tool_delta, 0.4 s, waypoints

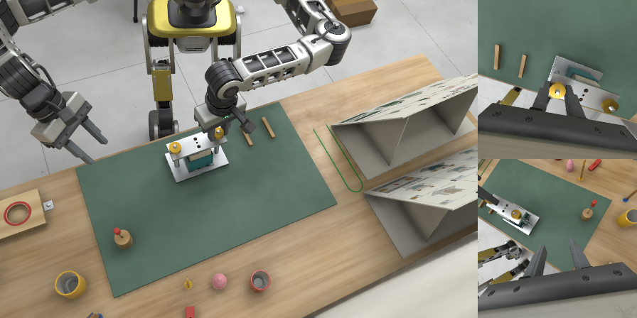R -237 768 398, 48 85 -21, -40 0 -92, 44. L 29 840 496, 0 100 0, -85 0 -53, 29. Base. Camera 959, 9 89 45, 100 -10 0

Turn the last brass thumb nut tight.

L500500500500500603472 B500500500
